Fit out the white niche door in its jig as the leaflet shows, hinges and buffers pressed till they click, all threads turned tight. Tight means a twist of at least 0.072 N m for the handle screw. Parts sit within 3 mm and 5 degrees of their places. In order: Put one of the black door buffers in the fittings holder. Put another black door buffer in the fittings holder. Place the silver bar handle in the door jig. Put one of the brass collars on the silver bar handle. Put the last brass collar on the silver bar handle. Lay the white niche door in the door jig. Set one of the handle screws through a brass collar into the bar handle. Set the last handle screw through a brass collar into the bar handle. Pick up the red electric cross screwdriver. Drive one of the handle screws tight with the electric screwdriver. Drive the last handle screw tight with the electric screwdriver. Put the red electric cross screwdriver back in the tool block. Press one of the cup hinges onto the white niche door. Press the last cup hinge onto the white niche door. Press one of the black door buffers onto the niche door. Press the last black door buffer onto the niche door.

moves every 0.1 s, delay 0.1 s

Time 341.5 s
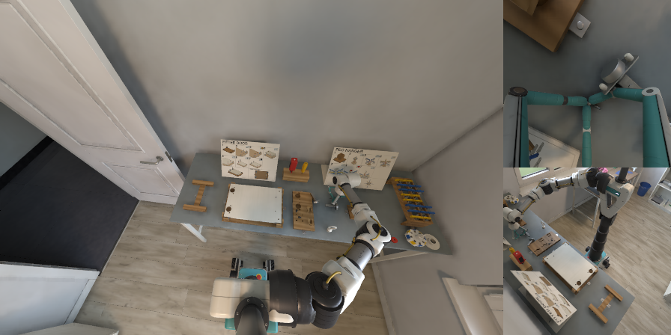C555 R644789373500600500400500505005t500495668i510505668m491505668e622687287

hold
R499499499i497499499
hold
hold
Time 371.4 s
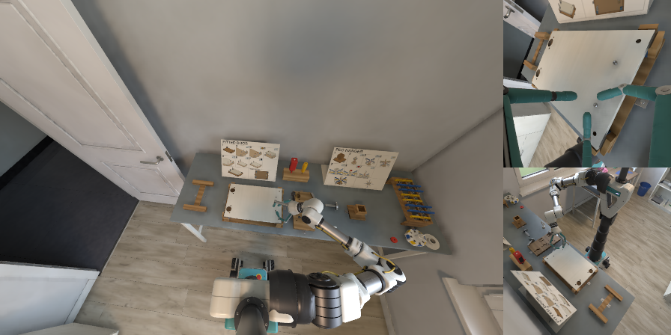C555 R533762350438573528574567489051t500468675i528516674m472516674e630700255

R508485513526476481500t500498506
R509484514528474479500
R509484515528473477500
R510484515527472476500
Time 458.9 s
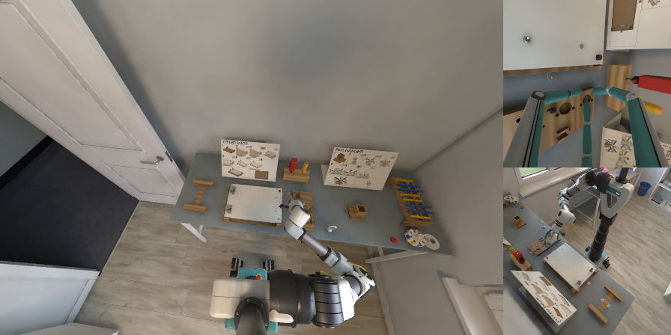C555 R565760361511578562567448553026t500481700i517510699m483510699e612726247

R520500480479536521500
R518500484474534519500e482510531
R516499486471531516500e493497542
R514498488471527514500e505484543
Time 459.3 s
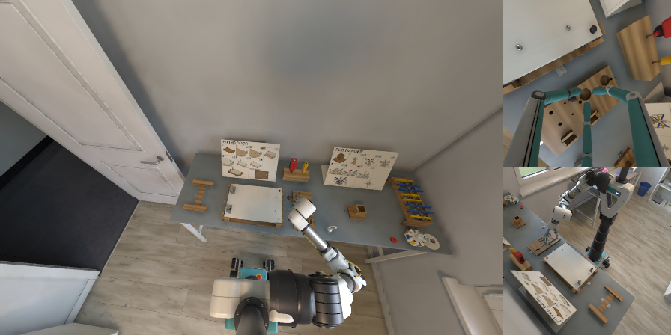C555 R572762353511593534593479529026t500481700i517510699m483510699e607730256

R513498489473523512500e514475538
R511498491478519510500e516475528
R508500492482515508500e515477519
R505504495488510505500e513483510
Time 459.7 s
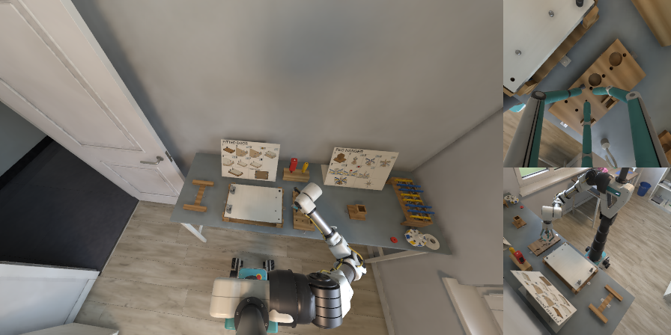C555 R576763348503600506599496509026t500481700i517510699m483510699e611722266

R503509497493506503500e510488503
R501508498e507494498
R500504498e505497497
hold
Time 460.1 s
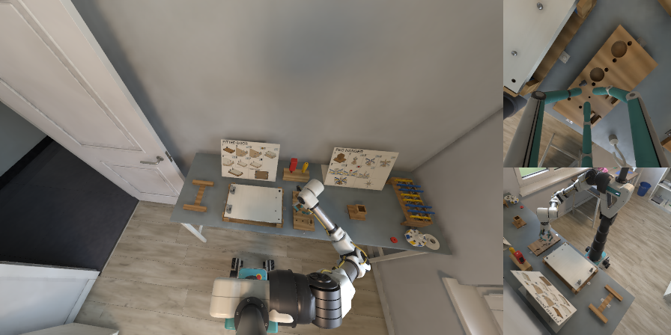C555 R577765347501600500600499504026t500481700i517510699m483510699e613719267

hold
hold
R496505504e503495502
R493512509e505491505
R491520512501501501500e507489507
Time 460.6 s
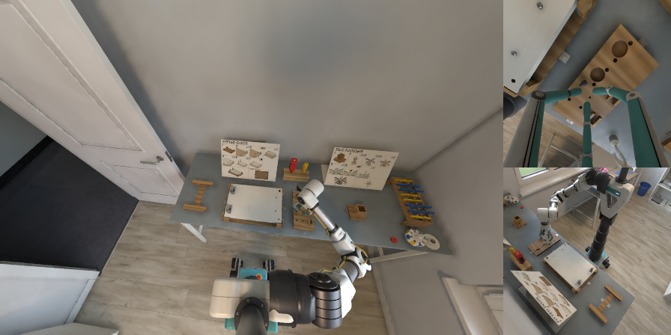C555 R576766347501600500600499504026t500481700i517510699m483510699e613718268

R492524511e507490505
R495521507e505494502
R497515503
hold
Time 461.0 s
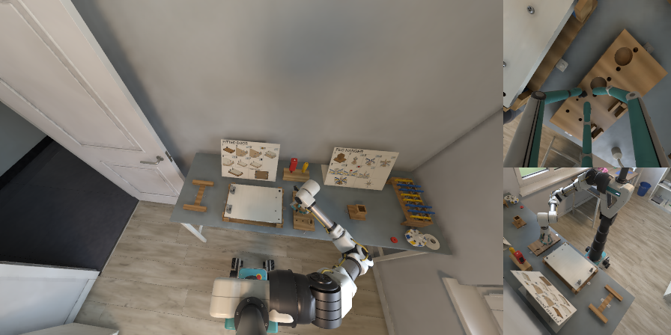C555 R574774351500600500600500503026t500481700i517510699m483510699e615716270

R498503499
hold
hold
Rt500503500i498499500m502499500
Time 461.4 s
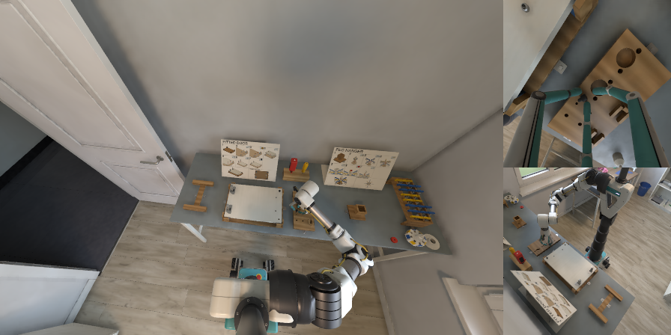C555 R574775351500600500600500503026t500481700i517510699m483510699e615716270

Rt500506500i496498500m504498500
Rm504498500
Rt500506500i496498500m504498500
Rt500505500i496498500m504498500
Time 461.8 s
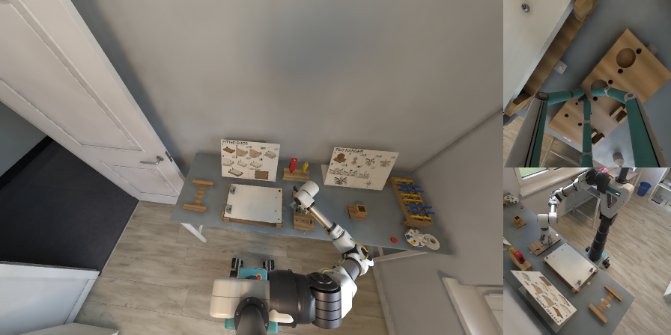C555 R574775351500600500600500503016t500487700i513508699m487508699e615716270

Rt500501500i496498500m500499500
Ri496498500
Rt500504499i499499500m503497499
Rt500507498i497498498m507496498
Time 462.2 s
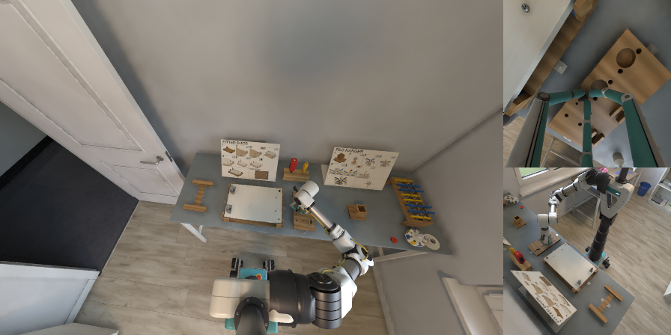C555 R574775351500600500600500503012t500488700i509505699m487508700e615716270

hold
Rm507495498
Rm505494498
hold
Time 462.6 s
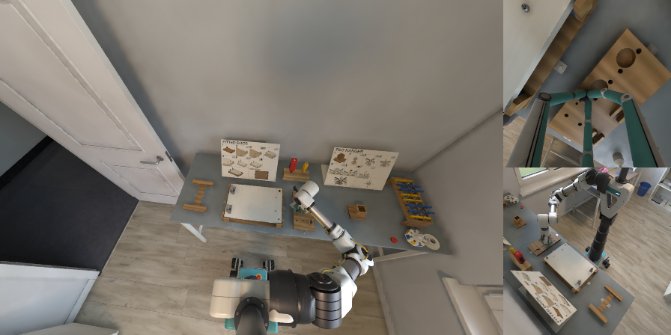C555 R574775351500600500600500503008t500490699i506504697m488509700e615716270

hold
R499490499
R498482498501498500500
R496475496502494503500
R492475493504489506500
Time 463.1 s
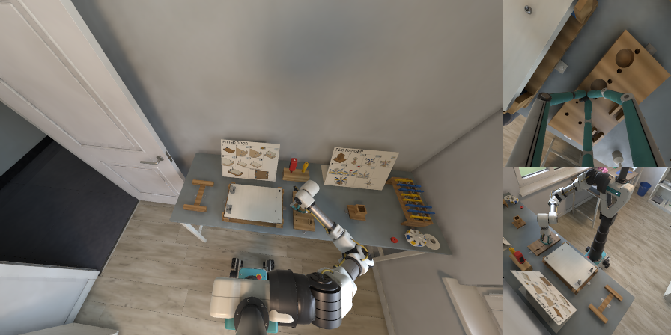C555 R574772351499600501600501505008t500490699i506504697m488509700e616715270

R488480491507482509500
R484487488509476512500
R481491486512470515500
R479493484514466517500
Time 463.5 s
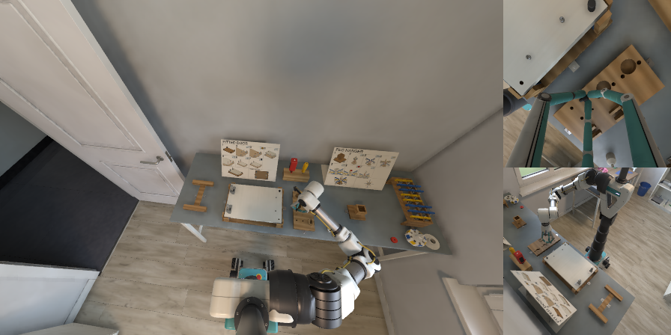C555 R569766348488599507596510526008t500490699i506504697m488509700e621711262

R477493483518464518500
R475493482521463518500
R474493482524464517500
R474493482527465516500
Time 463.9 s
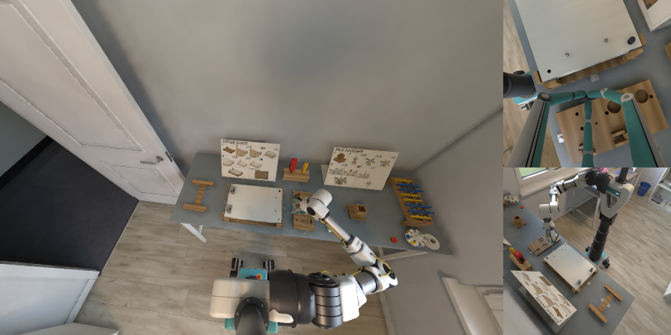C555 R560764344463591517574517565008t500490699i506504697m488509700e628705248

R474494483529466515500
R474494483531467514500m505493497
R474495483533470513500
R475495483534473512500
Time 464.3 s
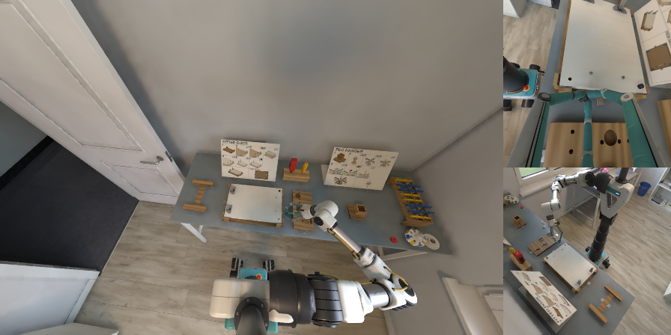C555 R550761339440576526541501591008t500490699i506504697m488509700e632698236

R477496485533477511500
R479496487530480509500
R482498490525484507500
R486500492520487506500
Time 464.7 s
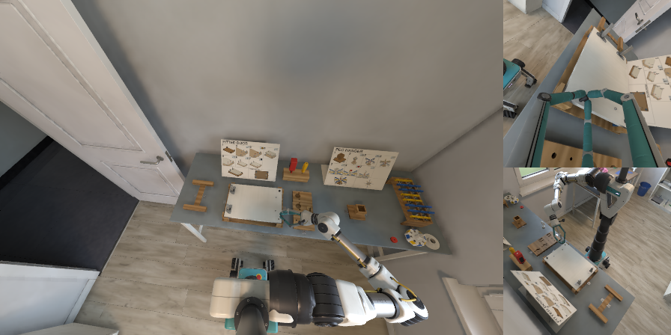C555 R541759335424557532518470594008t500490699i506504697m488509699e632699229

R490506494513491504500
R494510497
R496509498503497501500
hold
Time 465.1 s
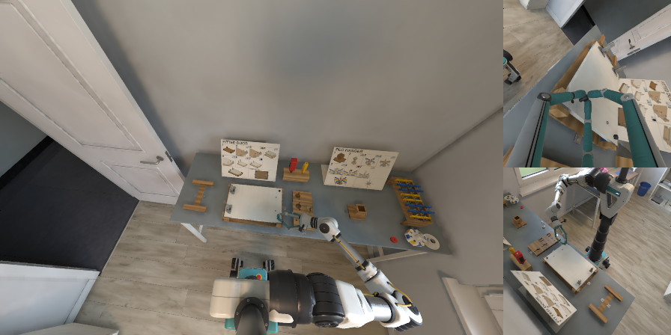C555 R538761333419548532510457590008t500490699i506504697m488509699e629704226

R498501499
R498500499500500499500
hold
hold
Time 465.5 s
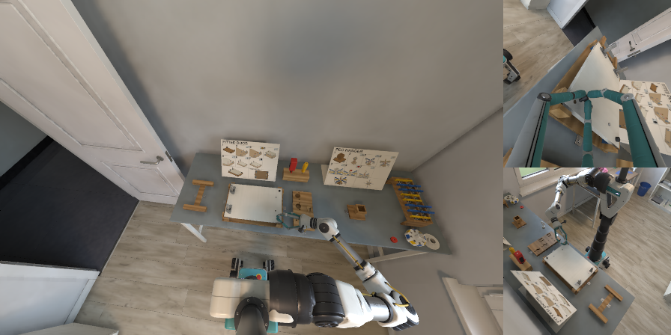C555 R538762333418548532509457590008t500490699i506504697m488509699e628704226

hold
R499501499
R499504498
R499505498
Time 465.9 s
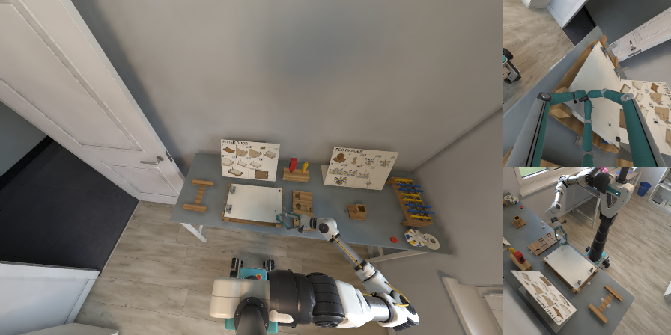C555 R538762333419548532509457590008t500490699i506504697m488509699e628705226

R499505498
R500504499
R500504499
hold
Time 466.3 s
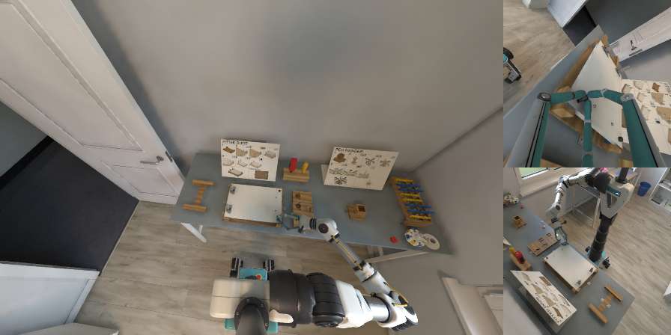C555 R538764333419548532509457590008t500490699i506504697m488509699e628705226

R500502499
R500502499
R501502499
R502501499
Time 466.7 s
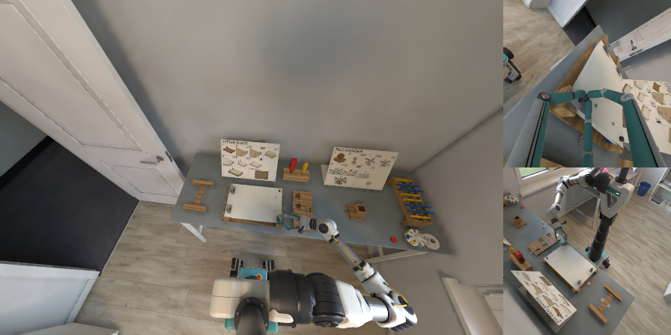C555 R539765333418548532509457590008t500490699i506504697m489509699e628706226

R503501499
R503502499
R502502499
hold
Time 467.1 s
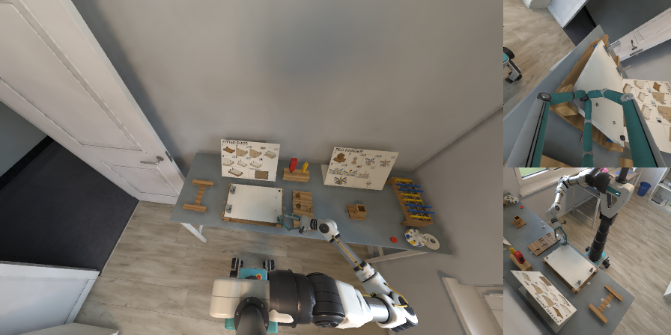C555 R540765332418548532509457590008t500490700i506504697m489509699e628705226

hold
hold
hold
R500499499
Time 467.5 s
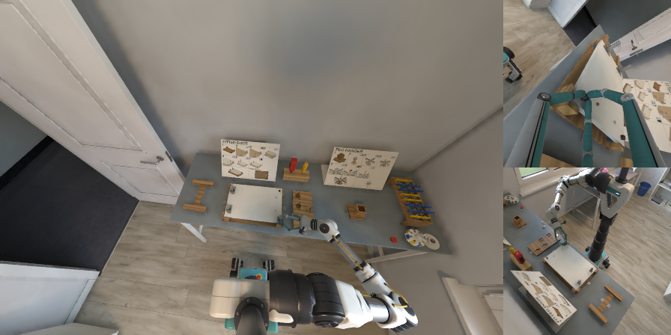C555 R540765332418548532509457590008t500490699i506504697m489509699e628705226

R501499499
Rm504492498
R500499500
hold
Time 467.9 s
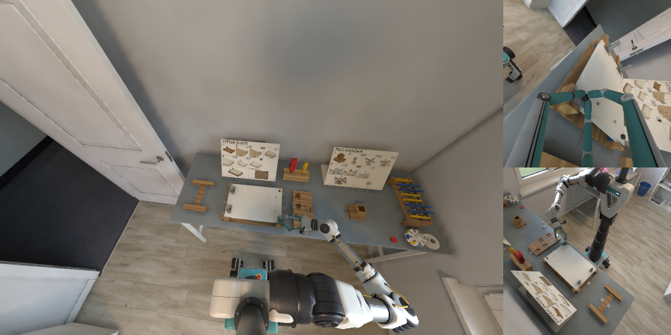C555 R540766332419548532509457590008t500490700i506504697m489508699e628705225

R500500500
hold
R499500499
hold
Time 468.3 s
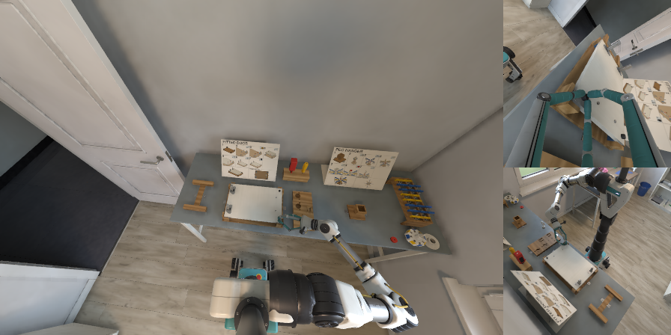C555 R541766332418548532509457590008t500489700i506504697m489508699e628705225

Rm503494498
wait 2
R499499500t500503499m501497499
R499498500t500499500m500499500
R499497500i501501500m499500500
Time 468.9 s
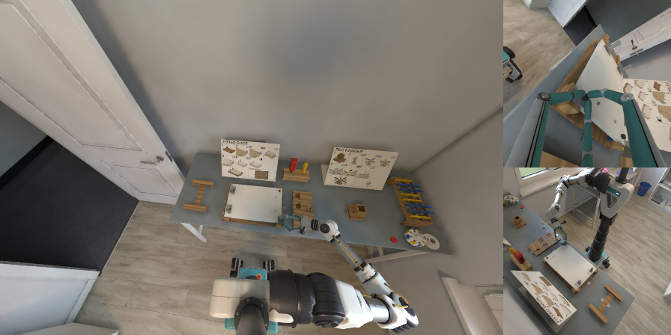C555 R540766332419548532509457590009t500488700i506504697m489508699e628705225

Rt500499500i502501500m498501500
R499497499t500498500i503502500m498501500
Rt500498500i503502500m497502500
Rt500497500i502501500m499501500
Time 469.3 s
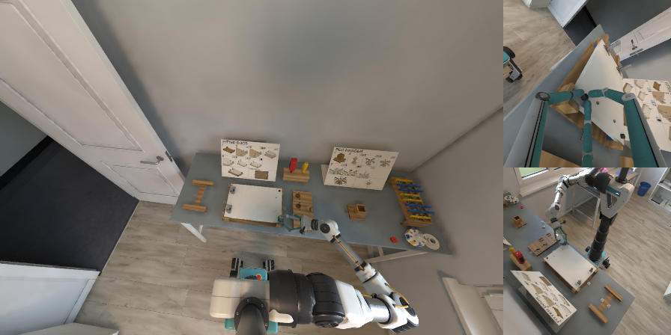C555 R541765332419549532509457590015t500486700i509505697m486510699e628705225

Rt500497500i503501501m500499500
Ri503502501
Rt500499499i503502501m500499500
R498497499i502502501
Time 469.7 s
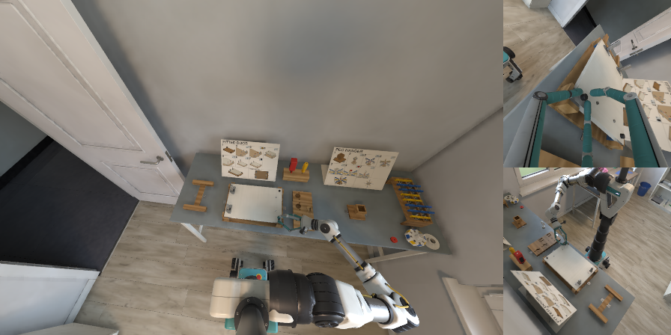C555 R541765332419548532509457590019t500483700i512507698m486509699e628705225

R498492500500499498500i502501501
R497489500500497495500
R496488502500494490500
R494489502500490484500
